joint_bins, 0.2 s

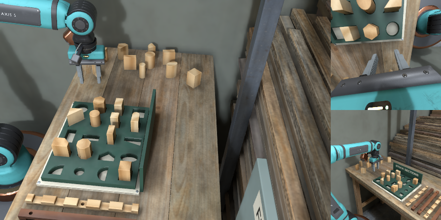R joints -6 -21 119 0 82 -90, 439 38 110, 0 -1 -100, -99 -11 0, 47. Camera 695 -863 791, 0 75 -67, 100 3 4

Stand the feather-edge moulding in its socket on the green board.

102 131 128 127 127 119 108
